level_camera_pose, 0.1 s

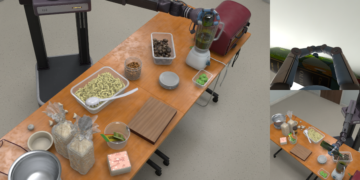R 486 994 1348, 79 -13 -61, 59 -16 79, 4, tips 0 -4 144, 6 4 139, -17 11 141. Camera 2198, 5 75 65, 100 -6 0
R622748587579487439559484579004t500500500i500500500m500500500

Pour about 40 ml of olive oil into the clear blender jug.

R622749587579488439559484579008t500520486i484490488m524485487
